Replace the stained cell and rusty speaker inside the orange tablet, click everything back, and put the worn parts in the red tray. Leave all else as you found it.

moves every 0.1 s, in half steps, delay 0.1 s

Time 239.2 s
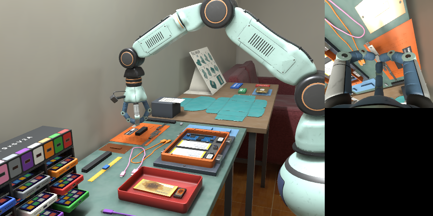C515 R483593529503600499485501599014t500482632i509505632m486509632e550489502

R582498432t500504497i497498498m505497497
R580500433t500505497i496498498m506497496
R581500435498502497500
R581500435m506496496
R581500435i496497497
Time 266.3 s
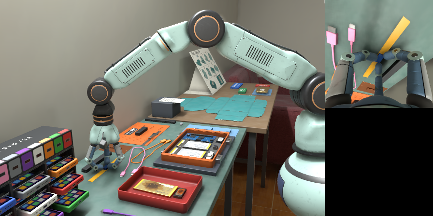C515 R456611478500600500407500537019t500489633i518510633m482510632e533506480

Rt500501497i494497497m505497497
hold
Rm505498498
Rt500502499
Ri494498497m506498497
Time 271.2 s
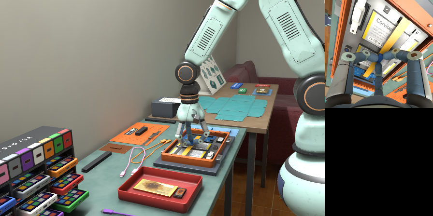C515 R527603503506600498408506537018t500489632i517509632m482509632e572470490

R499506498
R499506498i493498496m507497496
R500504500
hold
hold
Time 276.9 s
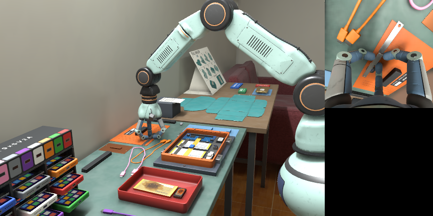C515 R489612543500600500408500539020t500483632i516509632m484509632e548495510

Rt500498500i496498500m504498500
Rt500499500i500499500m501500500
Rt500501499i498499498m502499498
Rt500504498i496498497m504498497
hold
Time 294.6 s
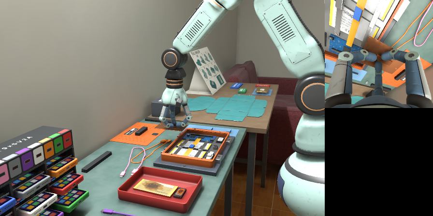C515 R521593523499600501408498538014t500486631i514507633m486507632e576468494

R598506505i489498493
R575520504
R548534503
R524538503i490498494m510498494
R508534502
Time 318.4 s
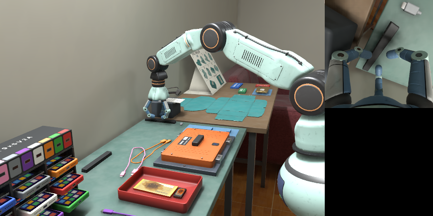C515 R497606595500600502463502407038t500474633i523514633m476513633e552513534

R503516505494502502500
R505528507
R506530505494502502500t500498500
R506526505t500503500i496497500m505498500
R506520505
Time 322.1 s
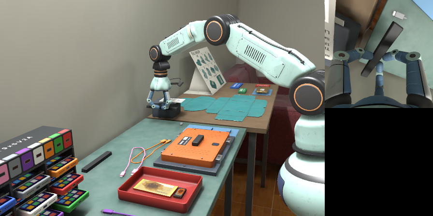C515 R501594592499600499461499408020t500477632i514509631m488509632e557503531

R559488420
R563496418500500500500
R563500418
R563500418i498495498m504494496
R563500418
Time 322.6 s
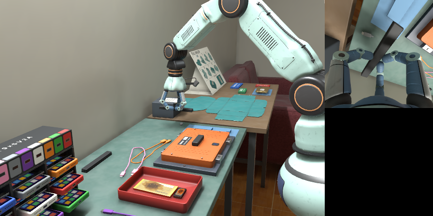C515 R520592568498600499461499408018t500478632i511510629m490510630e568481516

R561502419
R563502418m502493497
R563500418
R563500418500500500500
R559502423
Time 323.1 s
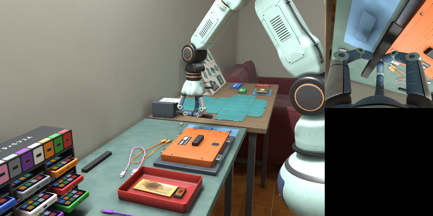C515 R535592548498600500461499408018t500478632i511509630m491510630e579469502

R550510434
R538520450
R521528471i499495498
R508530490
R502520499
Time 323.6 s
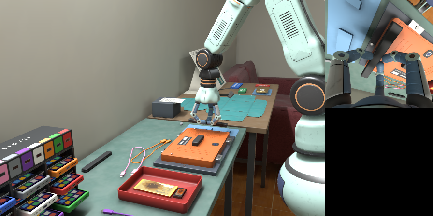C515 R544598536499600499461499408018t500478632i511509630m491510630e582467497

Rt500508496m501492497
hold
Ri500494499
hold
R498508497499500496500
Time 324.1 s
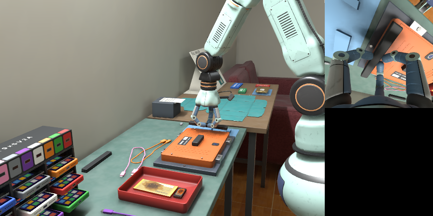C515 R544599536499600499461499408018t500478632i512509630m490509630e581467498

R497516495500500493500
R495514496
R499508498499500498500
R500504500m500492498
R501504502
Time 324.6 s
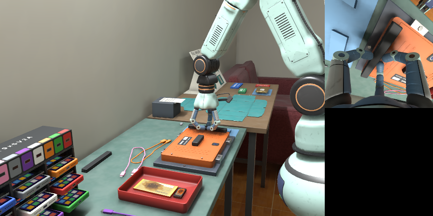C515 R543601536502600499461500408018t500478632i512509630m490509631e579469499

R500504500
hold
R500504500
hold
hold
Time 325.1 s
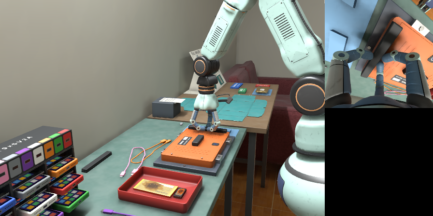C515 R543602536502600499461500408018t500477632i512509630m490509631e578469500

R500496500
R500490500
hold
hold
R500502500
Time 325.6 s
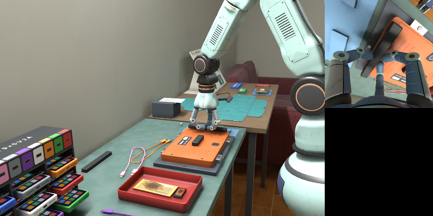C515 R543601536502600499461500408018t500477632i512509630m490509631e579468499

R500504500
R500504500
R500504500
Rt500509495i501494499m499492499
R501502497
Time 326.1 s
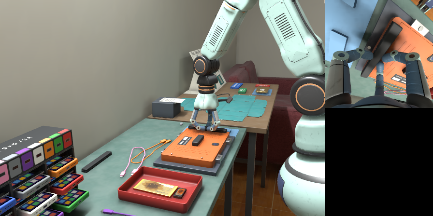C515 R543602536502600499461500408018t500477632i512509631m490509632e578469500

R502504499
R500504500t500507497i497496497m505495495
hold
hold
R500496500m503494497
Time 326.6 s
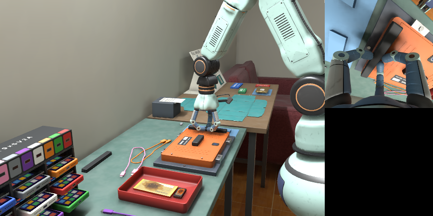C515 R543602536502600499461500408017t500477632i511509630m491509630e578469500

R500490500
R500490500500502500500
hold
R500502500
R500506500
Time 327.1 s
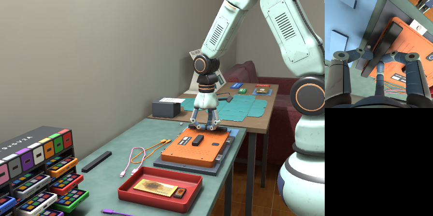C515 R543601536502600499461500408017t500477632i511509630m491509631e579468499

hold
R500502500t500508496i498495497m501494497
R500502500
R497504499
R497504499
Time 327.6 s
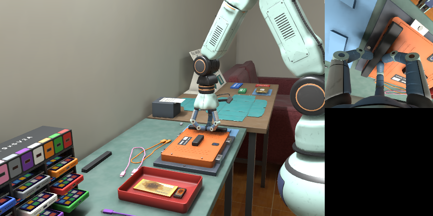C515 R543602536502600499461500408017t500477632i511509630m491509630e578469500

R500504500
hold
hold
Rt500514492i491491492m508489492
Ri489491491m511490490
Rt500505497i496497497m504496497
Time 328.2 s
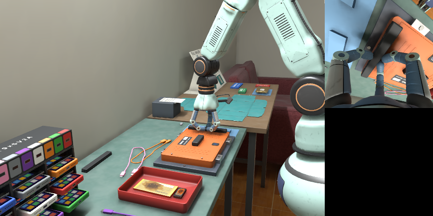C515 R543602536502600499461500408016t500478632i509509629m492509630e578469500

Rt500499500i503501501m497501501
Rt500496500i506502501m494502501
Rt500495500i508503501m493503501
Rt500493501i512504502m486505502
R500498500t500497500i509503502m488503502
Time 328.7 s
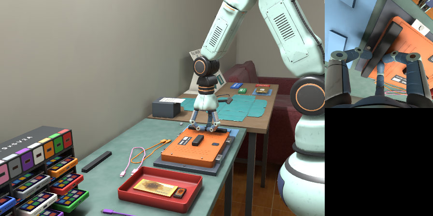C515 R543602535502600499461500408026t500473632i514512630m488512630e578469500

R500486500t500501501i507501503
R500476500t500501500i499497502m502496501
R500482500m503497501
R501492502i496497500
R502500503t500507500i495498500m504497500
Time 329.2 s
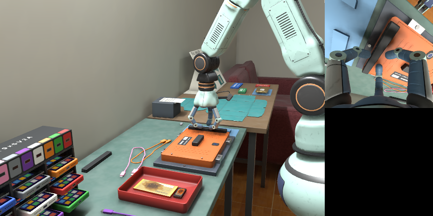C515 R543599535502600499461500408033t500471632i519511633m481511633e580468498

R502500503501498502500t500506500i495498500m504497500
R502500503t500506500i496498500m504497500
R502500503t500504500i496497500m504498500
R502500503t500504500i496497500m505498500
R502500503501498502500t500504500i496497500m505498500
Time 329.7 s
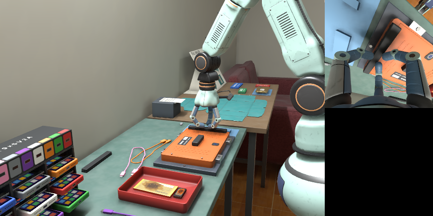C515 R544599537501600499461500408017t500480633i513507633m487507633e581467498

R502500503t500505500i495497500m505497500
R502500503t500505500i495498500m504497500
Rt500505500i495498500m504497500
R501500502t500505500i495497500m505497500
R501502502t500505500
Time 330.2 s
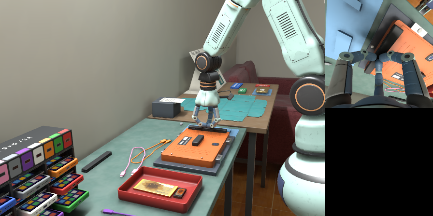C515 R544599537501600500462500407003t500488633i507504634m493504633e581467498

R500504500t500505500
R500506500t500505500
R500510500t500505500i497499498
R500514500t500502499i495498497m505498497
R500520500t500502498i494497497m506497497
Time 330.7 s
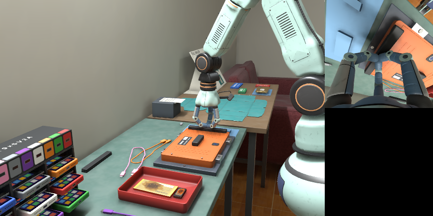C515 R544599537500600500462500407000t500492633i507503634m493503634e580468499

R500526500i494497497
R500530500t500506496i489495493m511495493
R501532502t500515489i477489480m522489480
R501534502t500522481i470484466m530485466
Rt500522481i470483466m530484466
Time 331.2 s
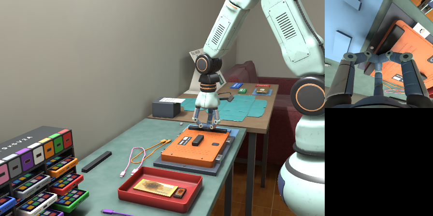C515 R544601537500600500462500407000t500493630i505503630m494503630e580468499

hold
hold
R503516501
R503500501i471484467
R503488501t500513488i479489478m521489478
R502480499t500496498i500501494m500501494
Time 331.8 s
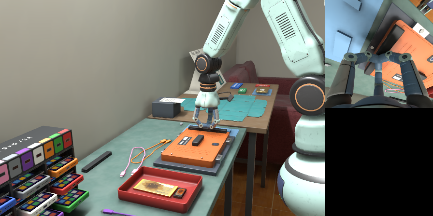C515 R544599537500600500462500407000t500493631i505502632m495502632e581468499

R500478500t500482501i516510500m484510500
R500482500t500480504i518511502m482512502
R500490500t500485503
R500496500
hold
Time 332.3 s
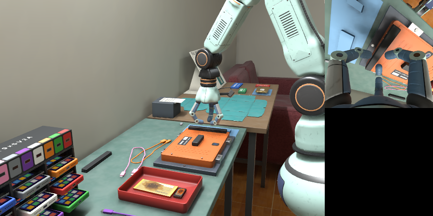C515 R544595537500600500462500407037t500473633i522513633m477513633e583466496

Ri501501500
R499500498
R489494495500504500500
R478490489500510500500
R456492479500520500500
R434498470498530501500
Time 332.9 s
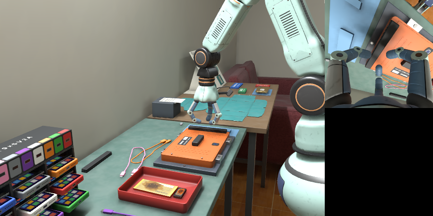C515 R541594536501600500457500410038t500473633i523513633m477514633e582466496

R422500464498534501500
R418500462500536500500
R420500461500536500500
R420500461499538503500
R420500461499538503500
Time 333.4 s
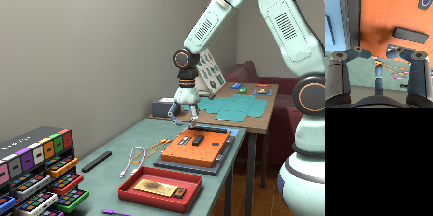C515 R520594526501600500431501428038t500473633i523513633m476514633e573470495

R420500461498538501500
R418500462498538501500
R418500462499538503500
R420500461499536503500
R420500461498536501500
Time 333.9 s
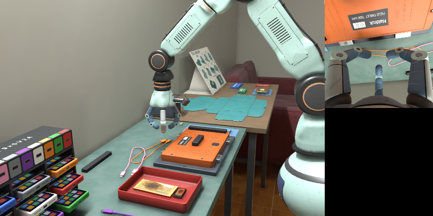C515 R498594515500600500410500457038t500473633i523513633m476514633e561477494

R418500462498538501500
R418500462500538500500
R420500461501536502500
R421500462499536503500
R419500463498538501500
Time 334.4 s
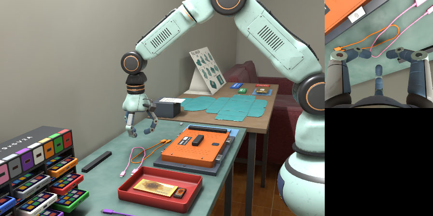C515 R476594504501600500400501490038t500473633i523513633m476514633e548487491

R418500462498538501500
R420502461499536503500
R421502462501536502500
R426510463500534500500
R435522469498528501500
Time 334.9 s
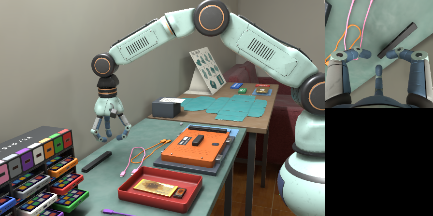C515 R454594494501600500403501525038t500473633i523513633m476514633e534505486

R455538480499520503500
R476548490499512503500
R491546497
R497538499
R498520501
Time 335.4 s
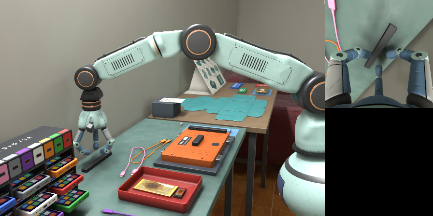C515 R445605490500600500407500538038t500473633i523513633m476514633e528516485

R500508500
hold
hold
R501512502
R499524503
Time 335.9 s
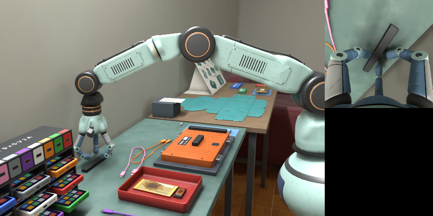C515 R445607490500600500407500537038t500473633i523513633m476514633e528516485

R499526503502500499500
R499520503
R500512500
hold
R500500500
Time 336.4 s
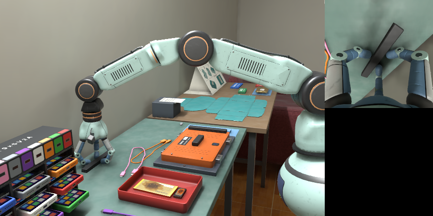C515 R445612491500600500407500537038t500473633i523513633m476514633e527519485

Rt500506500i496498500m505497500
hold
Ri496497500
Rt500500499i496497500m505497500
Rt500498500i496497500m500500499
Ri495497500
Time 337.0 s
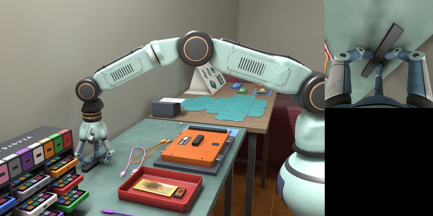C515 R445612491500600500407500537028t500476633i518510633m482511633e527519485

Rt500502499i498499498m503498498
Rt500506497i496498496m507496497
Rt500508496i494496495m510494495
Ri494495496
Rt500507497i494494497m506494497
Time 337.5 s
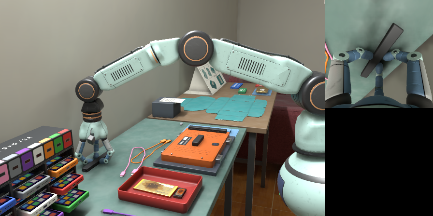C515 R445612491500600500407500537022t500478632i514510631m487510631e527519485

Rt500508497i496494497m504494497
Rm503494497
Rt500507496i497494497
hold
Ri498493497m502493497
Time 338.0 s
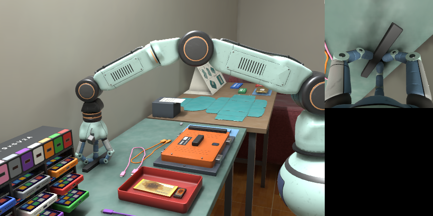C515 R445612491500600500407500537020t500478632i513509631m488510631e527519485

R500498500
hold
R500494500
R500490500
R500484500t500508496i499493498m501493497
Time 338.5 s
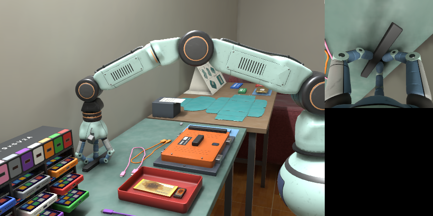C515 R445611491500600500407500537020t500477632i513509631m488509631e527518485

R500480500
R500480500
R500480500
R500484500i500493498m500492498
R500492500
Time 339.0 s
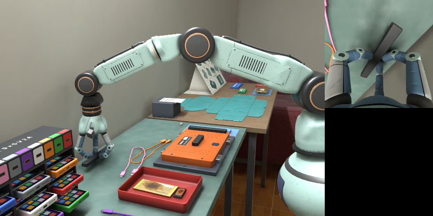C515 R445606491500600500407500537020t500477632i513509631m488509631e528516485

hold
Ri495496496m505495496
hold
R502490499
R502476499
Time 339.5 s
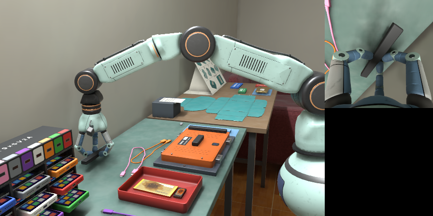C515 R445605491500600500407500537019t500478632i511510631m489509631e528516485

R508458497500496500500
R519442496500488500500
R534446493500478500500
R549472491500470500500
R558492489500466500500
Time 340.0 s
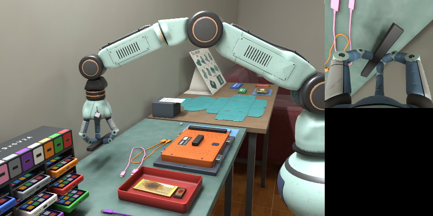C515 R452593489499600500403499523018t500478632i511510630m489510631e535502484

R560498488500464500500
R558500489500464500500
R558500489500464500500
R560500488499464498500i498494497m503494496
R560498488501464497500
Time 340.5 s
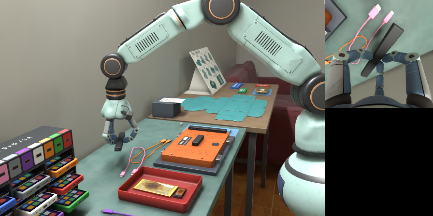C515 R469593486499600500401499489018t500478632i511510630m489510631e546488484

R558500489502464499500
R560500488500464500500t500507497i497495497
R560500488500464500500
R558498489500464500500
R558500489502464499500
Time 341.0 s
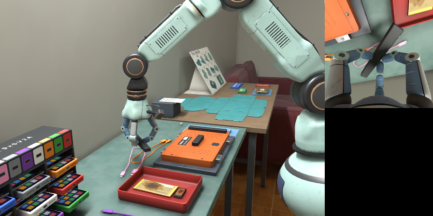C515 R485593483498600500410498456018t500478632i511510630m489509630e556479483

R560500488502464499500
R560500488500464500500
R560500488499464498500
R560500488499466498500
R558500489502466499500
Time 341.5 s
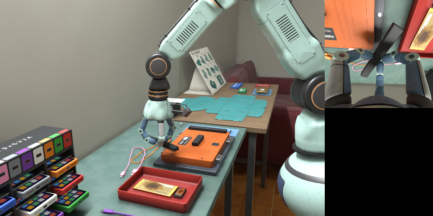C515 R501593480498600499430499429018t500478632i511510630m489509630e566472482

R558500489502464499500
R560500488500464500500
R558504489500466500500
R554512490500468500500
R539522493500476500500
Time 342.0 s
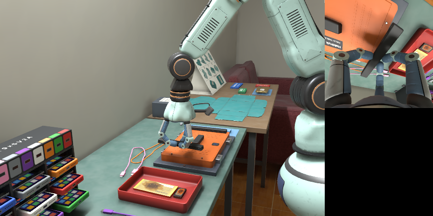C515 R518595477498600499459499409018t500478632i511510630m489509630e576467481

R519530496502486499500
R506526498
R502514499
hold
hold
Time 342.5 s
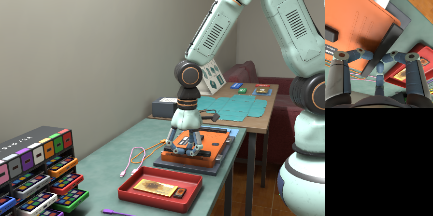C515 R520599476498600500462499407018t500478632i511510630m489509630e574468481

hold
R498506501
R498510501
R498510501
R498508501
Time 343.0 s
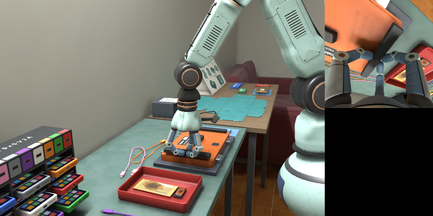C515 R519601477499600500462500408018t500478632i511510630m489509630e572468481

hold
R501502502
R500502500
R501504497
hold
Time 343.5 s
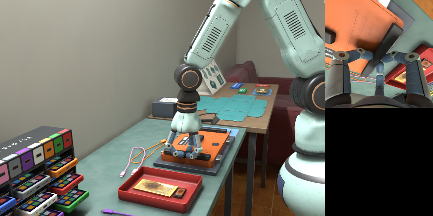C515 R519602477498600500462499408018t500478632i511510630m489509630e571469481

R500504500
hold
hold
Rt500510495i494493495m506493495
R501500502i492493493m508493493
Rt500503498i497497498m503497498
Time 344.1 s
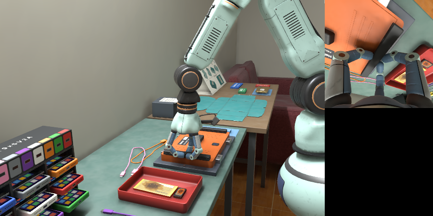C515 R519602477498600500462499408016t500478632i509509629m492509629e571469481

R500500500t500499500i503501501m497500501
Rt500496500i506502501m494502501
Rt500495500i507503501m493503501
Rt500493501i512504502m487505502
Rt500498500i510503502m490503502
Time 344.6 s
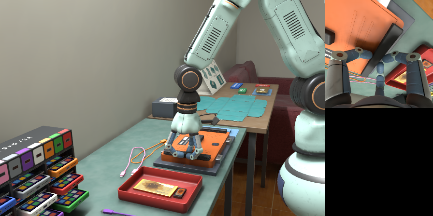C515 R519602477498600500462500408030t500472632i516512630m484513630e571469481

Rt500501500i507501502m493501502
Rm497500501
Ri502500501
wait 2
R500498500
R500486500
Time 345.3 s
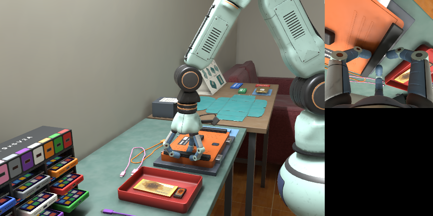C515 R519602477498600500462499408038t500473632i523514632m477514632e571469481

R500476500t500505500i496497500m504497500
R500480500
R501492502t500505500i496497500
R499500503t500503500i496498500m504498500
R499502503t500503500i496498500m504498500
